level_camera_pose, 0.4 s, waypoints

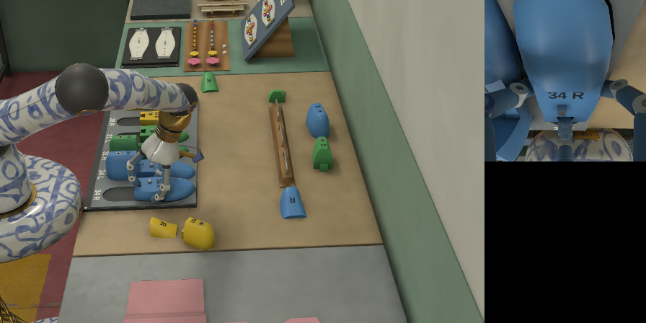R -248 1041 1443, -38 92 -2, -40 -19 -90, 61, tips 0 -45 147, 38 25 147, -21 12 143. Base. Camera 1078, -1 56 83, 100 2 0
R438760611462592498460481410061t500500500i500500500m500500500 B500500500

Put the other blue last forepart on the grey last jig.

R438758611462592497460481410066t500496500i502501500m497502500
